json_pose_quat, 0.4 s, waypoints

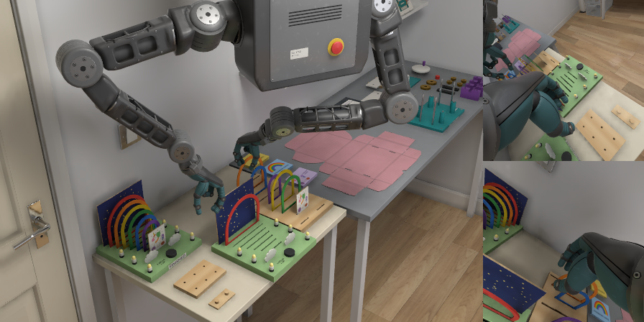R 200 78 213, 9 7 -99, 86 50 12, 26, tips 15 26 125, 23 67 125, 6 68 125, -10 40 66. L -3 285 222, -13 21 -97, -20 95 24, 40, tips 15 -19 124, 24 -74 125, 6 -74 125, -10 -40 66. Base. Camera -1431 738 1244, 80 -32 -50, -38 -92 -3
{"right": {"position": [0.200, 0.078, 0.213], "rotation": [0.022, 0.495, 0.867, 0.055], "gripper": 0.026, "thumb": [0.015, 0.026, 0.125], "index": [0.023, 0.067, 0.125], "middle": [0.006, 0.068, 0.125], "ring": [-0.010, 0.040, 0.066]}, "left": {"position": [-0.003, 0.285, 0.222], "rotation": [0.053, 0.110, -0.986, -0.114], "gripper": 0.040, "thumb": [0.015, -0.019, 0.124], "index": [0.024, -0.074, 0.125], "middle": [0.006, -0.074, 0.125], "ring": [-0.010, -0.040, 0.066]}, "base": [0.000, 0.000, 0.000]}

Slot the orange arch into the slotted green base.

{"right": {"position": [0.313, 0.014, 0.199], "rotation": [0.032, 0.502, 0.862, 0.060], "thumb": [0.015, 0.026, 0.124]}, "left": {"middle": [0.006, -0.075, 0.125]}}
